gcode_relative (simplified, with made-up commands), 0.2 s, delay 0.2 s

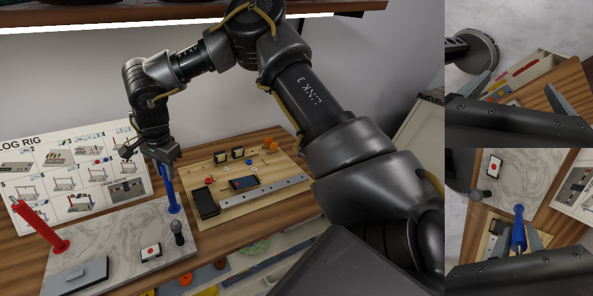R 552 -184 195, 0 0 -100, 93 36 0, 31. L 354 411 234, 0 0 -100, 89 46 0, 110. Base. Head -38 38. Camera 117 -53 625, 62 -49 -62, -62 -78 0

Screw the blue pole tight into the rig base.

T1 G91 G1 X0.0 Y0.0 Z0.0 A0.0 B0.0 C-15.4 S21.4
